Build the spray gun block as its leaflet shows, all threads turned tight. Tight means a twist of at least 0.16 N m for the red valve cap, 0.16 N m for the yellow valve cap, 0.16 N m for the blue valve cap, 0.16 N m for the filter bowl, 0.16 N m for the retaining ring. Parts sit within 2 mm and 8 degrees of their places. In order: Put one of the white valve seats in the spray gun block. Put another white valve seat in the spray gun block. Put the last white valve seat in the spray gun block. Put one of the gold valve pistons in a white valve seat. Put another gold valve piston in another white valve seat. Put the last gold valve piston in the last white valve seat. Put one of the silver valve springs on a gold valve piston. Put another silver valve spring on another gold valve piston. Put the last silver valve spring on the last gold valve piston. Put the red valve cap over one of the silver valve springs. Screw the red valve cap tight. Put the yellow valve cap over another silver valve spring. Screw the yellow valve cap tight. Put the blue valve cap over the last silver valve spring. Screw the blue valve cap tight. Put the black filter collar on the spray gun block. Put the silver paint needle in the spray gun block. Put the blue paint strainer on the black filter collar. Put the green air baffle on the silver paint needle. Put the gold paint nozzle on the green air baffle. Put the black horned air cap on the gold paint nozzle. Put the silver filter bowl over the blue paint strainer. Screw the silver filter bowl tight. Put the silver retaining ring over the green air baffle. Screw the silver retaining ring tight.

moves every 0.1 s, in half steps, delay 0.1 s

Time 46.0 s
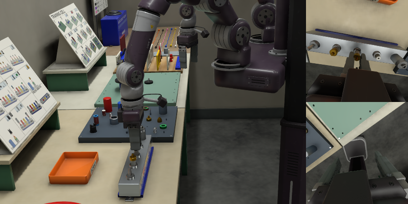C521 R529629695500600501550500587094e566513689 L477650544500600500510500600018e508534565

L504502502
hold
hold
hold
L503500500500500500513
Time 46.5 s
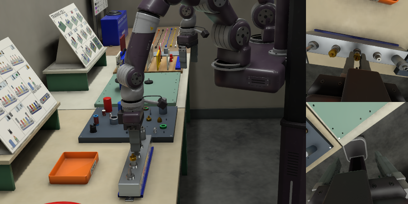C521 R529629695500600501550500587094e566513689 L477651544499600500510500600018e508535565

hold
hold
hold
hold
hold
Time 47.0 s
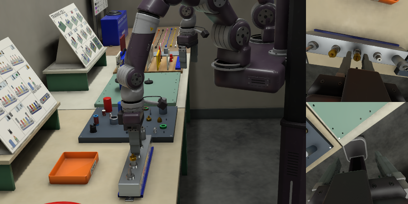C521 R529629695500600501550500587094e566513689 L477651544499600500510500600031e508535565

L501482501
L501466501
L504454504
L505450512
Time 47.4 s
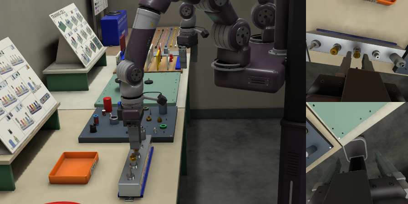C521 R529629695500600501550500587094e566513689 L477647545499600500510500600031e509532566

L505458539
L506474567500500500505
L509488591
L512494603
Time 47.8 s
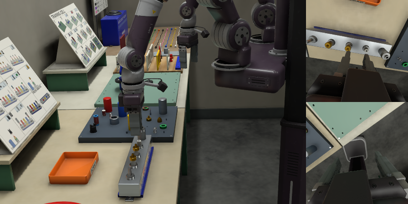C521 R529629695500600501550500587094e566513689 L478640554499600499509501600036e512525572

L513498607
Re501500499 L511502605503500500500e490486555
L511506608
L513508607
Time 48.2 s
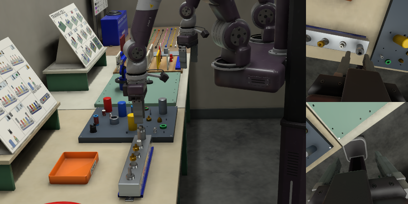C521 R529629695500600501550500587094e566513689 L480640580499600499509501600036e511521588

L514510608
L513512607
L513514607
L513518607
